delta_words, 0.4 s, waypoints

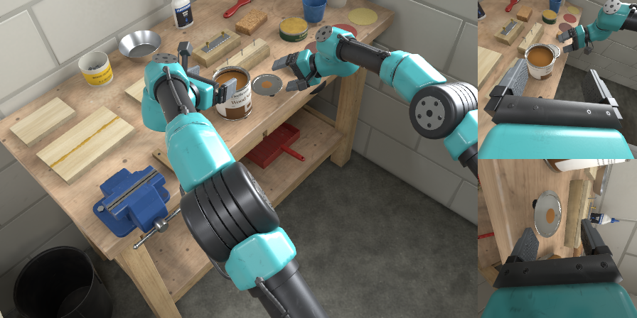R 68 903 1017, -83 50 25, -48 -87 16, 74. L -114 714 801, 48 36 80, 86 -1 -51, 94. Camera 1805, -6 79 62, 100 7 0

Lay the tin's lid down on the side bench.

R right 21 up 43 near 9 tipaway 0 open 18 L right 0
